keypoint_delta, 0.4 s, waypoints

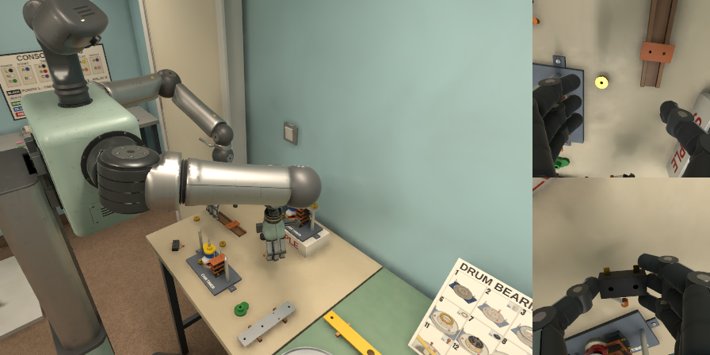R 25 846 870, 0 100 1, 24 1 -97, 45, tips 0 -30 145, 23 25 146, 0 32 147, -23 25 146. L -160 792 1043, -3 100 -3, 75 4 67, 82, tips 0 51 145, 23 -49 147, 0 -49 147, -23 -49 147. Base. Camera 939, 0 53 85, 100 0 0

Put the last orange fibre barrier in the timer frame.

R455475495520500485481499511t500502500i500501500m500494499r500501501 L514563557504498508501501498t500501500i500499500m500499500r500499500 B500500500
